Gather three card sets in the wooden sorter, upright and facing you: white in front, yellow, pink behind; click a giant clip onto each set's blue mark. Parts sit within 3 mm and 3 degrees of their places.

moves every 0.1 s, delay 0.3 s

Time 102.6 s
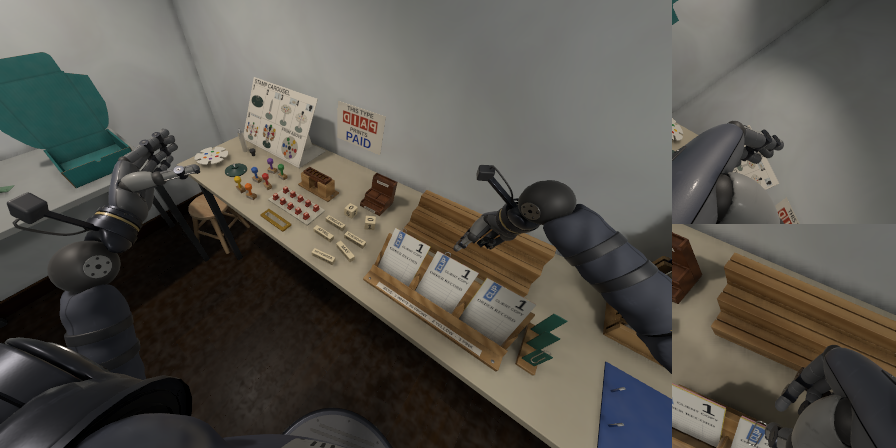C547 R576621346452588494559537572005t515533624i515561626m506544571r490540565l479539558e620588258 L429561351574483566568513427096t515512623i521394624m504394625r487393622l472396602e423632247

R534499460506500494500m500500501
R534499461506500494500
R534499460506500495500
R535499460506500495500
R534500460506500495500
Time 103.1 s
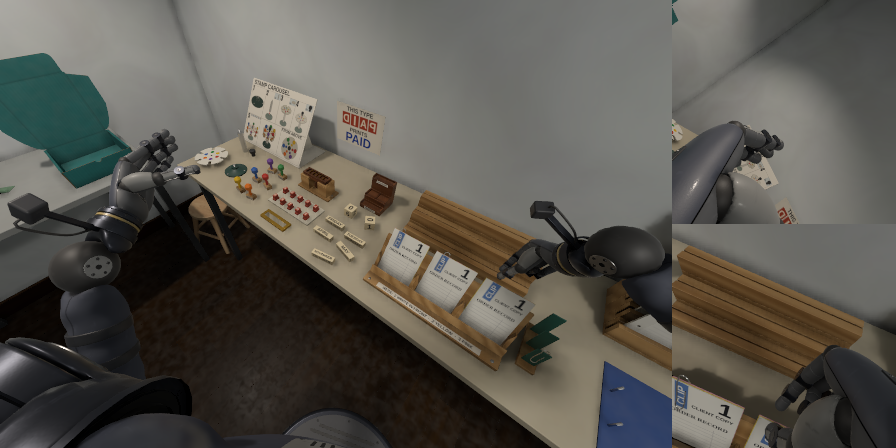C547 R595620325462592505562522575005t515533624i515561626m506544574r490540566l479539560e632580230 L429561351574483566568513427096t515512623i521394624m504394625r487393622l472396602e423632248

R531507461505500495500
R525516463504500495500
R514529471503500497500
R503539479502500499500
R497542486
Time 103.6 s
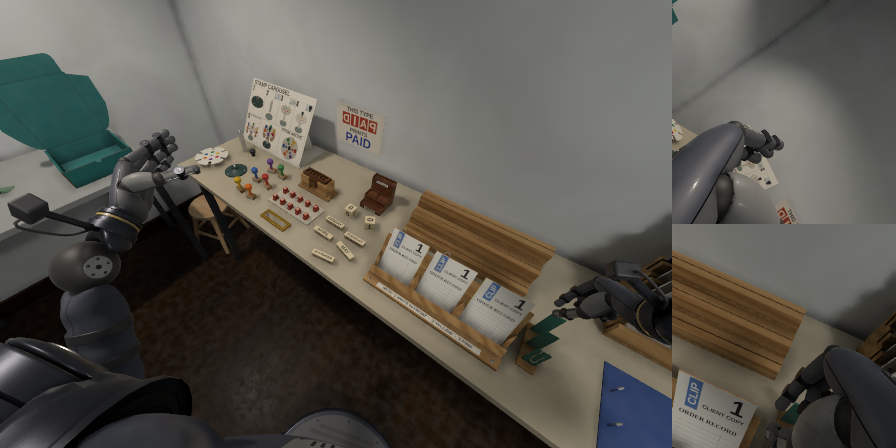C547 R612621306471595514564508577005t515533624i515561626m507544574r490540566l479539560e635554202 L429561351574483566568513427096t515512623i521394624m504394625r487393622l472396602e423632248

R496540491
R497532496
R498525499
R500519500500500499500
R500516500
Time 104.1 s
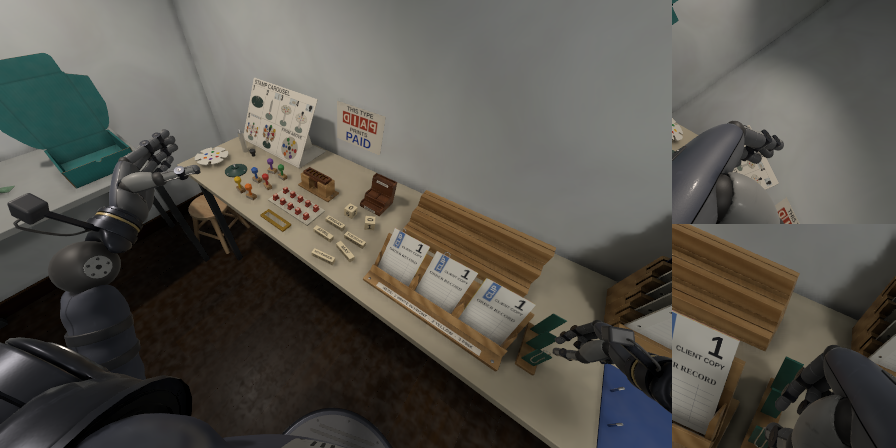C547 R616641293474595518564503577005t515533624i515561626m507544574r490540566l479539560e635552200 L429561351574483566568513427096t515512623i521394624m504394625r487393622l472396602e423632247

R500509500
hold
hold
Rt500504500i501496500
Ri501495500
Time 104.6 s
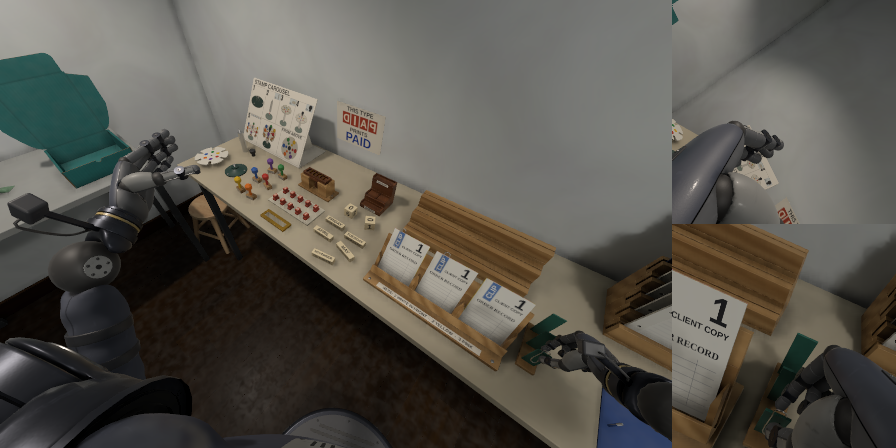C547 R616651292475595518564502577005t515533624i515561626m507544574r490540566l479539560e635559202 L429561351574483566568513427096t515512623i521394624m504394625r487393622l472396602e423632247

Rt500504500i501495500
Rt500504500i500495500
Rt500501500
Rt500504499i500495498m500500499l500500499
R500499500t501507498i502493497m500500497r500500497l501500497
R500491500t501507497i501493497
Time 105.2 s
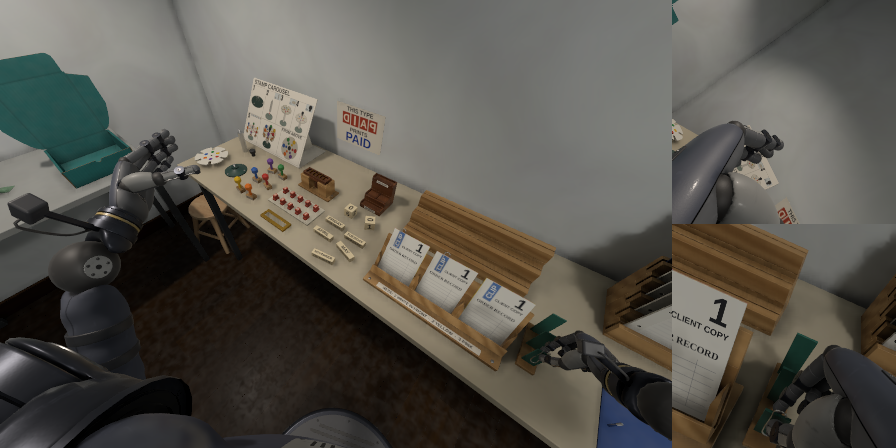C547 R616650292475595518564502577000t515536624i516557626m507544574r490540566l479539560e635559202 L429561351574483566568513427096t515512623i521394624m504394625r487393622l472396602e423632248

R500481500t500509498i501492498m500500497r500500497
R500468500m500500497r500500497l501500497
R500458501m500500497
R502453505t501507498m500500497r500500497
R505453512i502491497m500500497r500501497l500501498
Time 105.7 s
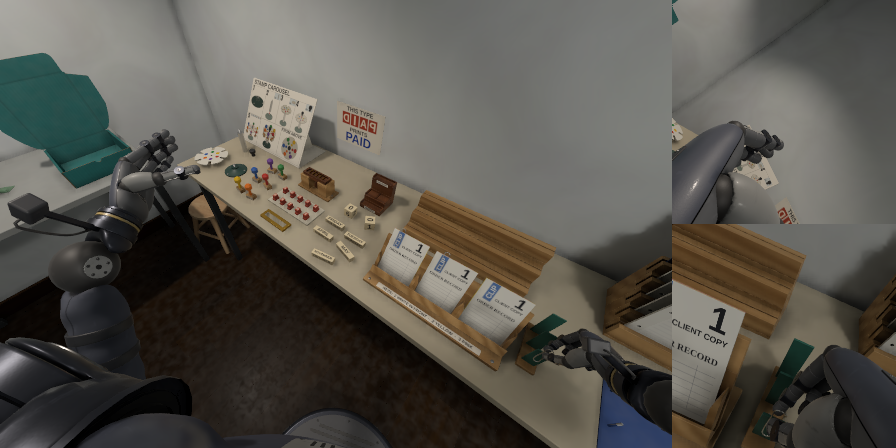C547 R616647292475595518564502577000t515537624i516555626m507544571r490540563l479539557e635556201 L429561351574483566568513427096t515512623i521394624m504394625r487393622l472396602e423632247

R508454521499500501500
R507457530498500502500m500500497
R498467539494501505500
R487480544490501508500m500501498r499501499l500501499e507565545
R477495545487501511500
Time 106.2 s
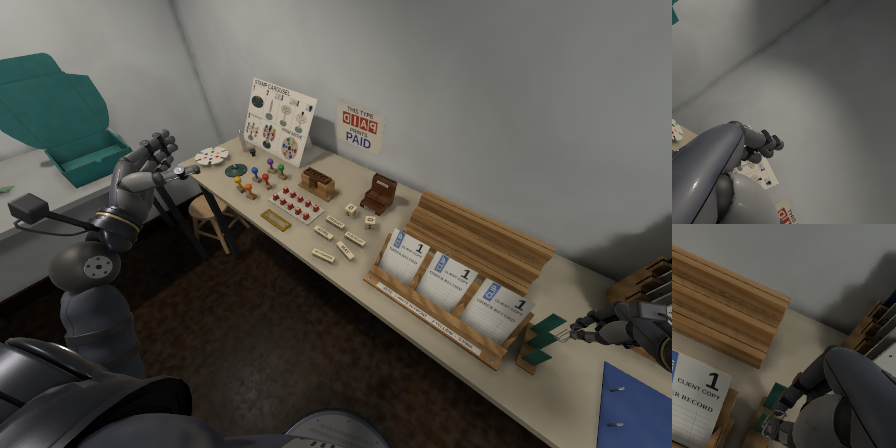C547 R618622298475595518564503577000t514537625i517555626m507544567r491541559l479540553e634545198 L429561351574483566568513427096t515512623i521394624m504394625r487393622l472396602e423632248

R472504544486501511500
R470508540486502511500
R472507536487502510500
R479506527490501507500t502508497r500501499
R487504517494500504500
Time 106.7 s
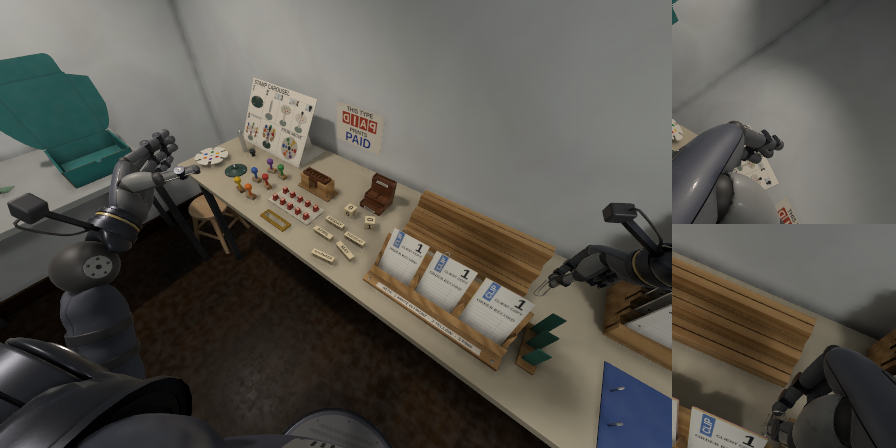C547 R610613319460592501563526573000t515537625i517555626m507545564r490542558l479541552e635574222 L429561351574483566568513427096t515512623i521394624m504394625r487393622l472396602e423632248

R494502507497500502500
hold
hold
hold
hold
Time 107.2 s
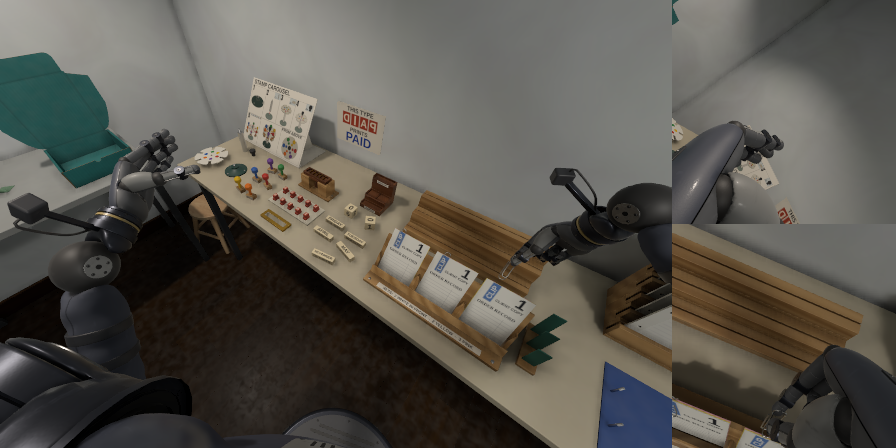C547 R600616331450585487560545566000t515537624i517555626m507545564r490542557l479541552e629582244 L429561351574483566568513427096t515512623i521394624m504394625r487393622l472396602e423632247

hold
R500504499502501500500
R498508496504502500500
R497511493504502500500
R496512492503502500500
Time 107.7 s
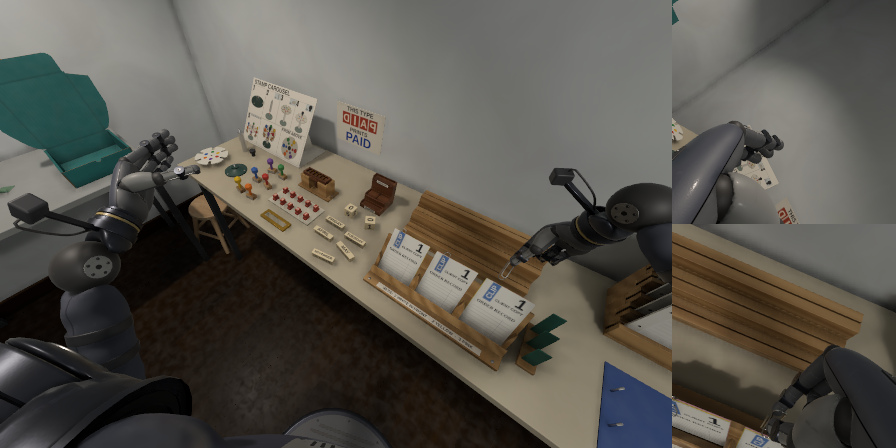C547 R600616331450586488560545566000t515537624i517555626m507545564r490542557l479541552e629582244 L429561351574483566568513427096t515512623i521394624m504394625r487393622l472396602e423632247

R495514493
R494515494
R494516494
R495517494501500500500
R496515494
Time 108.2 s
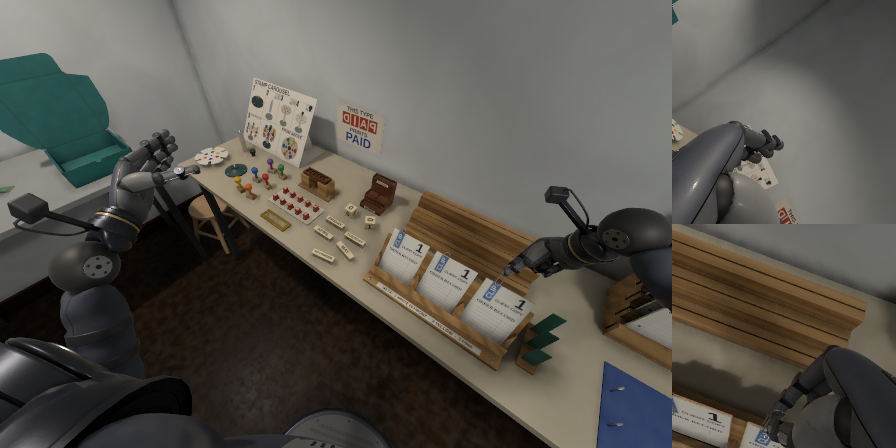C547 R598622328449586494562542567000t515537624i517555626m507545564r490542557l479541552e629584238 L429561351574483566568513427096t515512623i521394624m504394625r487393622l472396602e423632248

R496511495
R498507497
hold
hold
hold
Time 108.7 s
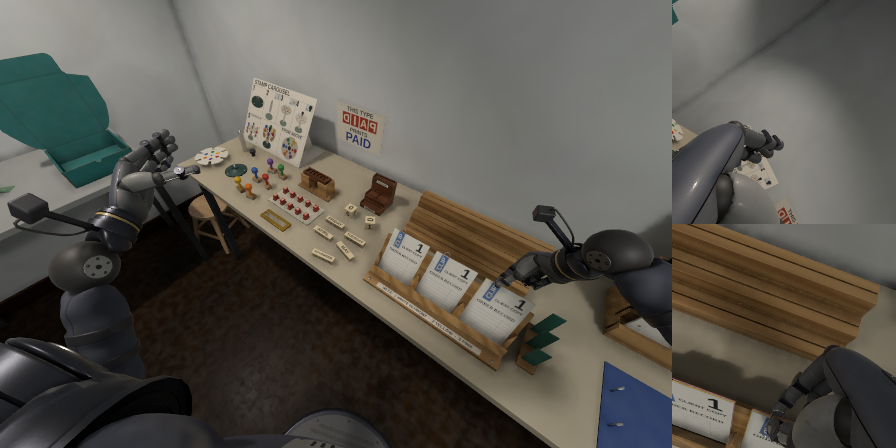C547 R595630325449586494562541567000t515537624i517555626m507545564r490542557l479541552e629586234 L429561351574483566568513427096t515512623i521394624m504394625r487393622l472396602e423632248

R499501499t501504499i500496499
R499502499t500499500i500499500
Rt500498500i500501500
R500499500t500497500i500502500
R502494502t500497500i500504500
R503487504t500496500i500504500
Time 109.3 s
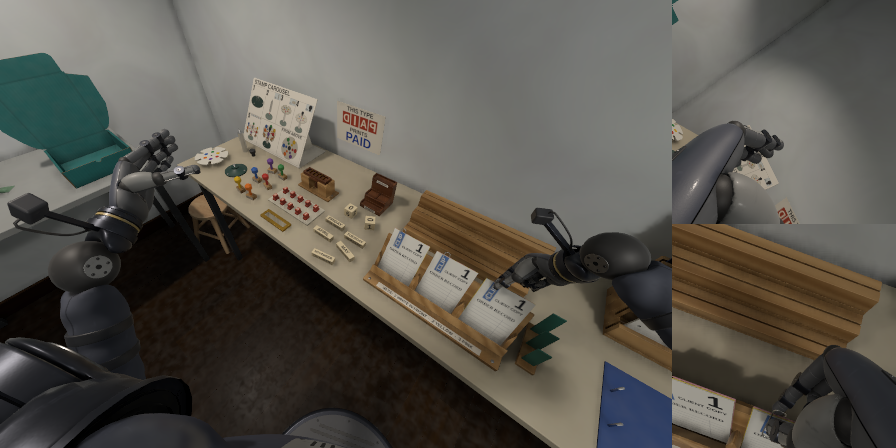C547 R595631325449586494562541567000t515536624i517556626m507545564r490542557l479541552e629587234 L429561351574483566568513427096t515512623i521394624m504394625r487393622l472396602e423632248

R503485505500499498500t500499500i499505500m500500502r500499501l500500501
R501486503500498495500i499503499m500498504r500500502l500499502
R497490499501496491500m500499503r500498506l500498505
R494493496501493488500m500498505
R493497495501493488500r500500504l500500503
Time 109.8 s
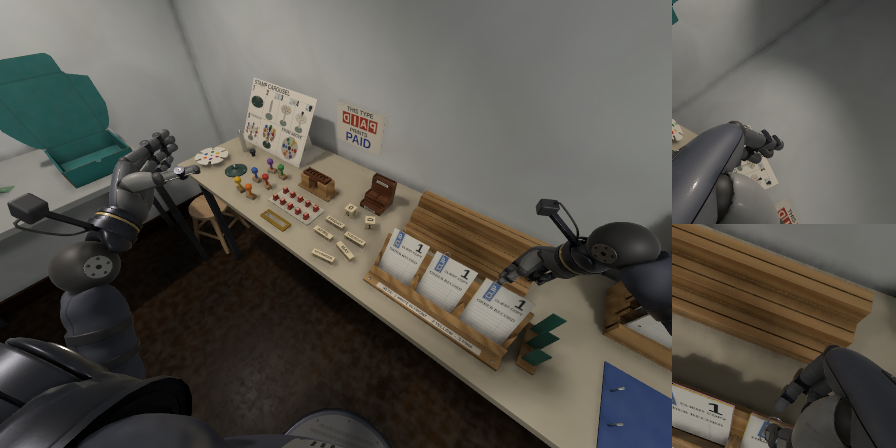C547 R597626326451587494562540567006t515532624i516561626m507545565r490542558l478541552e629586235 L429561351574483566568513427096t515512623i521394624m504394625r487393622l472396602e423632248

R494500495501495490500m500499504r500500502l501500502
R496505496501497494500r500500502
R497509497500499498500m500500502r500500502l500500502
R498510497m500501502r500500502l500500502
R498509497l500500501
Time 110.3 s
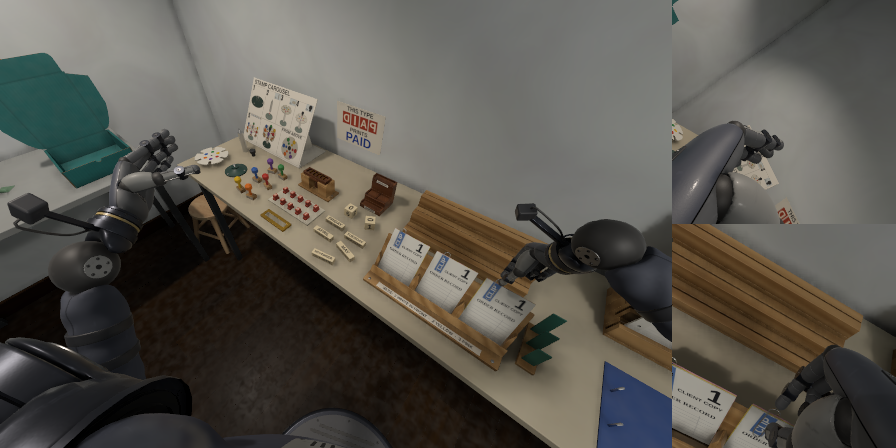C547 R595624324469595492562526574005t515533624i516562625m507542571r490541564l478539558e629585238 L429561351574483566568513427096t515512623i521394624m504394625r487393622l472396602e423632248

R498508497
R498507497i499501501
R499502499e501497502
R501496501i499502502
R503494503499501504500
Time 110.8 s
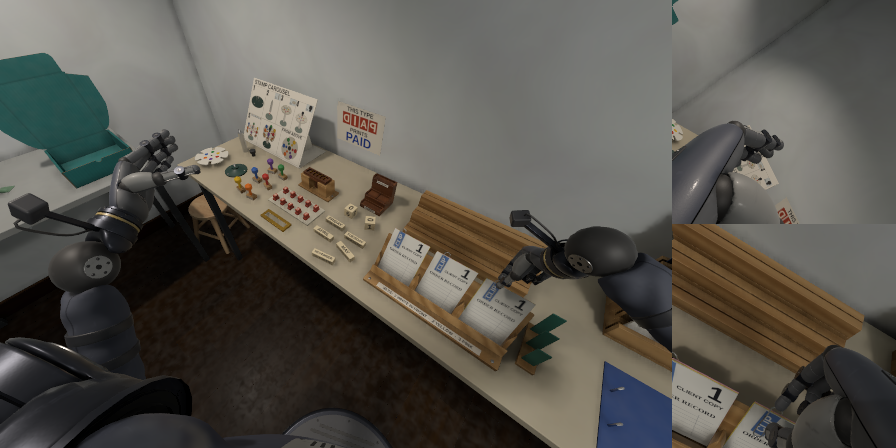C547 R594626324471595493562525575004t515533624i516560624m507543574r490541566l478539560e629585237 L429561351574483566568513427096t515512623i521394624m504394625r487393622l472396602e423632248

R506494505499502508500
R507499505499503512500i500499499
R507504505499503514500
R503511501499503510500
R499514498500502505500
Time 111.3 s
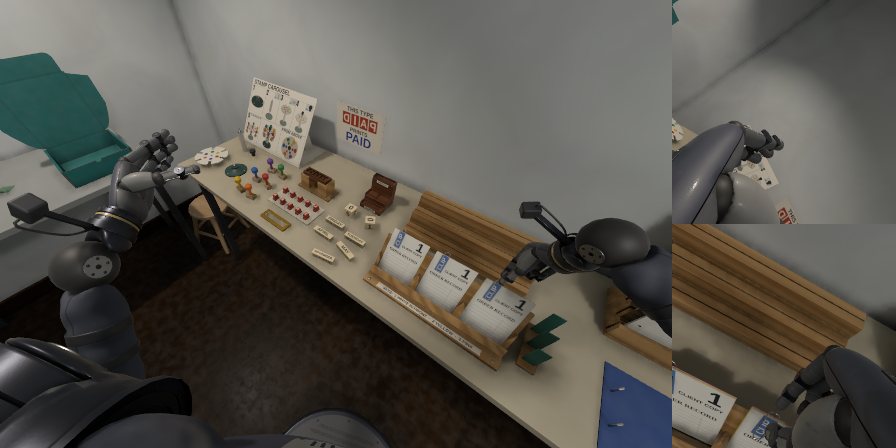C547 R595624326463592492561531573005t515533624i515562626m507543574r490541566l478539560e630584237 L429561351574483566568513427096t515512623i521394624m504394625r487393622l472396602e423632248

R496515496
R496513495
R497508497
hold
hold
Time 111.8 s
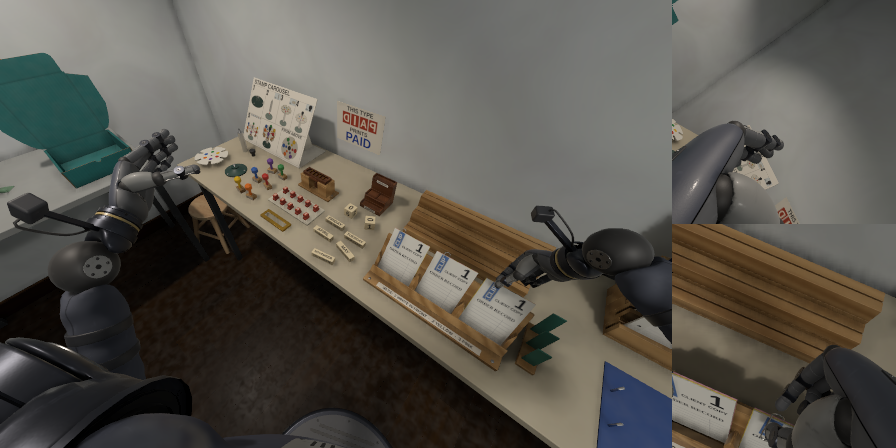C547 R595630325451587492559539571005t515533624i515561625m507543574r490541566l478539560e630586234 L429561351574483566568513427096t515512623i521394624m504394625r487393622l472396602e423632248

hold
Rt500505500i501495500
hold
Rt500505500
Rt500505500i500495500
Rt500502499i500497499
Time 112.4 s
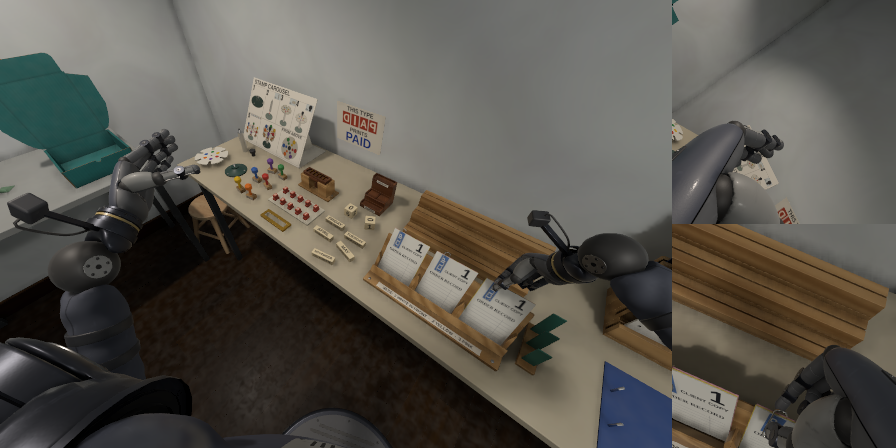C547 R595631325451587492559539571002t515535624i516559626m507543574r490541566l478539560e629586234 L429561351574483566568513427096t515512623i521394624m504394625r487393622l472396602e423632248

Rt501505498i501494498m500500498r500500498l501500498
R500499500m500500497r500500497
R501497500t500508498i501493498m500500497l501500497
R501496501m500500497r500500497
Rm500500497r500500497l500500498
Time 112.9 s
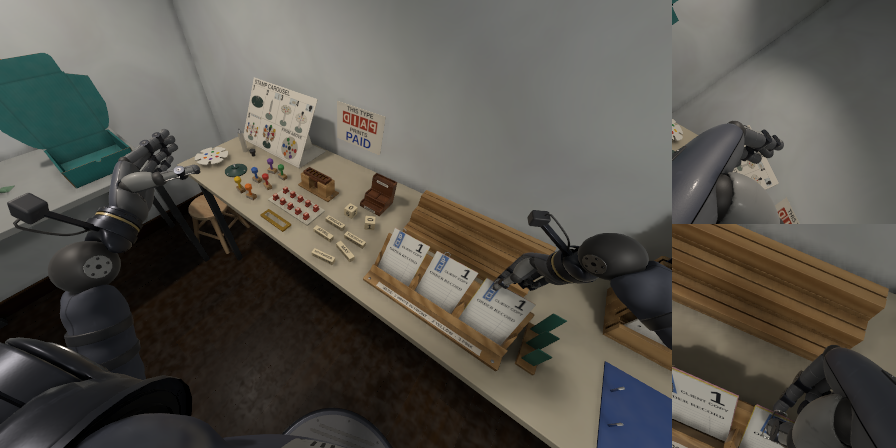C547 R595631325451587492559539571000t515537625i516556626m507543573r490541566l479539559e629586234 L429561351574483566568513427096t515512623i521394624m504394625r487393622l472396602e423632248

hold
Rt501507498m500500497r500501498l500501498
hold
R499502499t500503499i500496499m500500499
R499505498t499500500i500501500m500500502r500499501l500499501
R499505498t500498500i500501500m500500502l500499501
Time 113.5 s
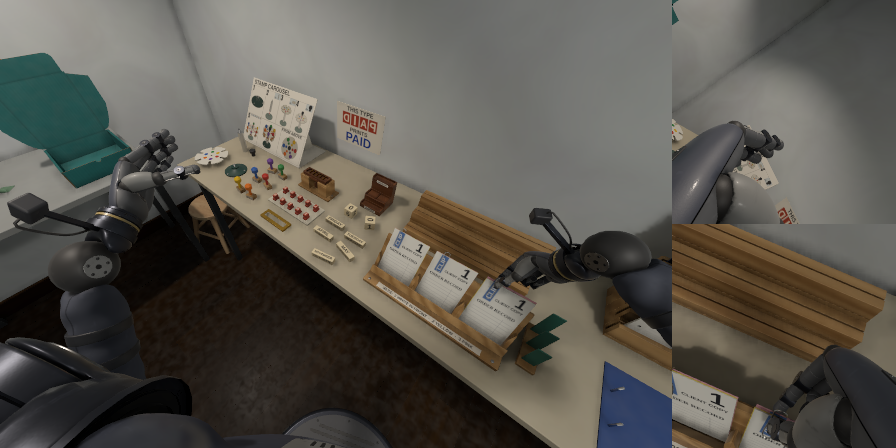C547 R595630325451587492559539571000t515538625i516556626m507543568r490541561l479539555e629586234 L429561351574483566568513427096t515512623i521394624m504394625r487393622l472396602e423632248

Rt500497500i500503500
Rt500496500i499504500
R500498501t500493500i499508500m500500501r500500501l500500501
R502493502t500486500i499515500m500500502r500500502l500500502
R504486505t501484500i500516500r500501503l501499502
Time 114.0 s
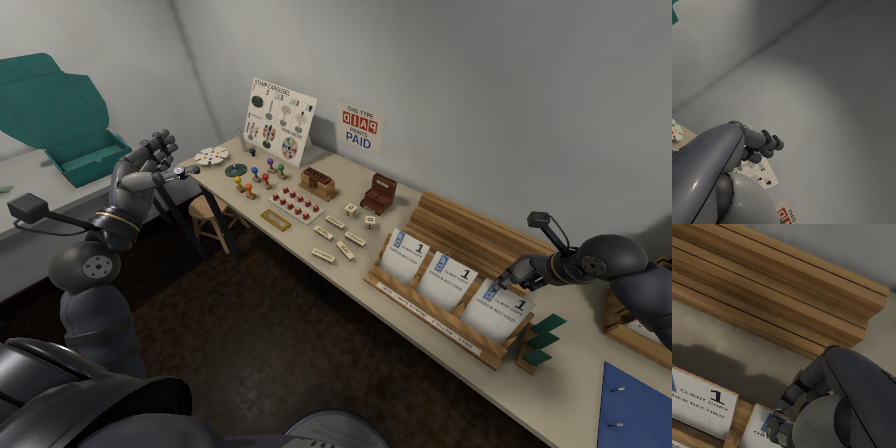C547 R595632325451587492559539571001t515535625i516558626m507543569r490540561l478539555e629586234 L429561351574483566568513427096t515512623i521394624m504394625r487393622l472396602e423632248

R506478506t500488500m499500502r500501503l501500502
R506469504501499499500m499500503r500500502
R505461496504499496500m500500503r500500502l500500502
R501455482508500493500
R498454472510500491500m500500501
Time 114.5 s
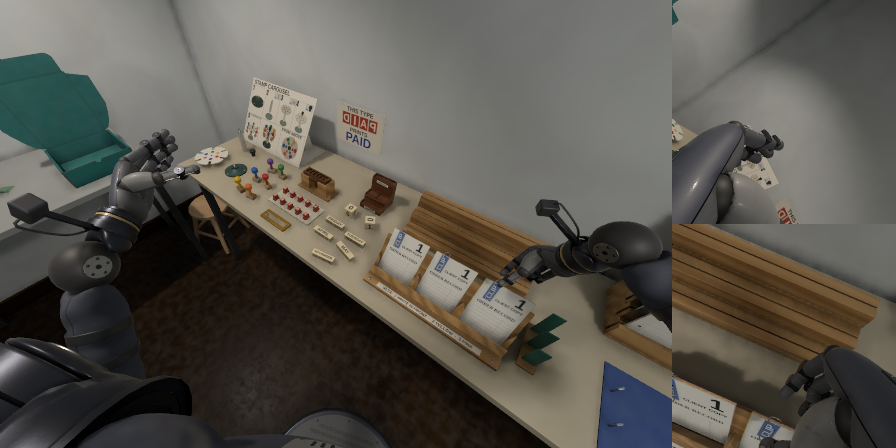C547 R596626326451587492559539571025t515519625i515575626m507543571r490541564l479539557e630585235 L429561351574483566568513427096t515512623i521394624m504394625r487393622l472396602e423632248

R497456469509500491500
R497463475507500493500
R498475484505499495500
R499487492503499497500
R500495497
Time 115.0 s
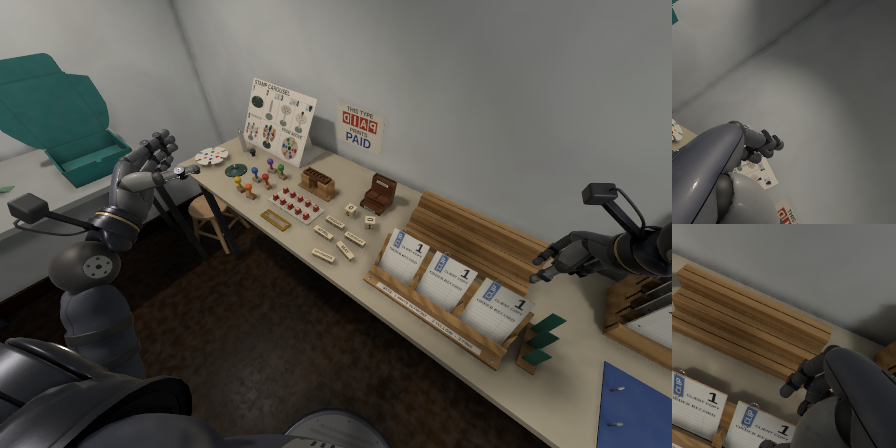C547 R597601316464593506563519575028t515517625i515577626m506543574r490541566l479539559e635574226 L429561351574483566568513427096t515512623i521394624m504394625r487393622l472396602e423632248

hold
hold
hold
hold
hold
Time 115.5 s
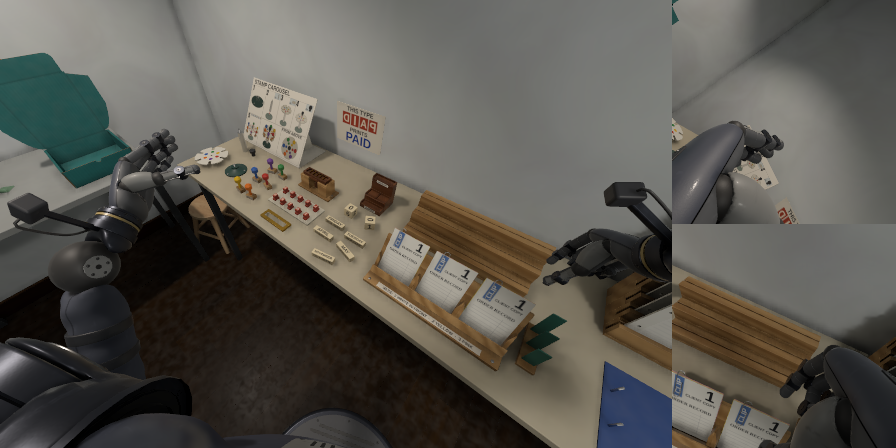C547 R597596313468594509563514576028t515517625i515577626m506543574r490541566l479539559e636569221 L429561351574483566568513427096t515512623i521394624m504394625r487393622l472396602e423632248

hold
hold
hold
hold
hold
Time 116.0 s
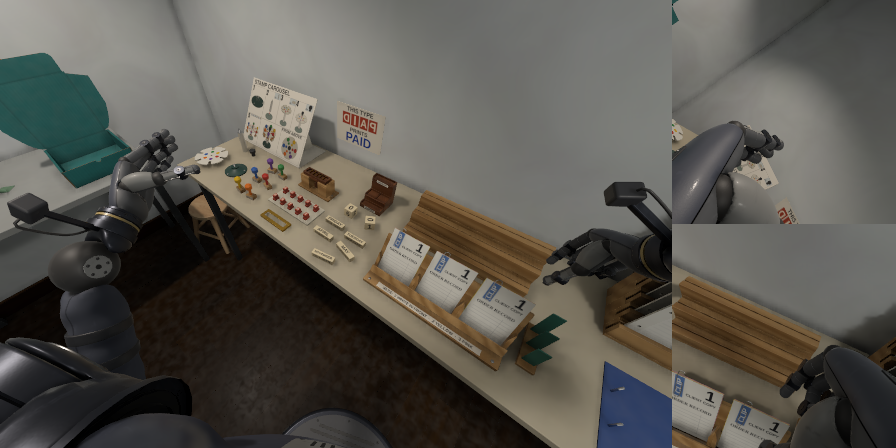C547 R597596313468594509563514576028t515517625i515577626m506543574r490541566l479539559e636569221 L429561351574483566568513427096t515512623i521394624m504394625r487393622l472396602e423632248

done
